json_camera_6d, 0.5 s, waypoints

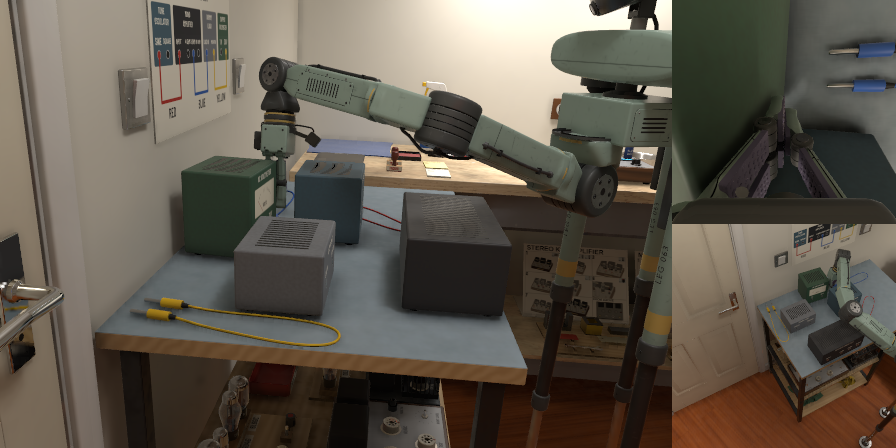R -123 -49 1139, -6 99 10, 13 -9 99, 0. Base. Camera 386, 4 -95 -31
{"arm": {"position": [-0.123, -0.049, 1.139], "rotation": [-0.990, -0.074, 0.123, 0.129, -0.087, 0.988], "gripper": 0.000}, "base": [0.000, 0.000, 0.000]}

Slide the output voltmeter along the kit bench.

{"arm": {"position": [-0.128, -0.040, 1.114], "rotation": [-0.992, -0.073, 0.099, 0.104, -0.071, 0.992], "gripper": 0.000}, "base": [0.000, 0.000, 0.001]}
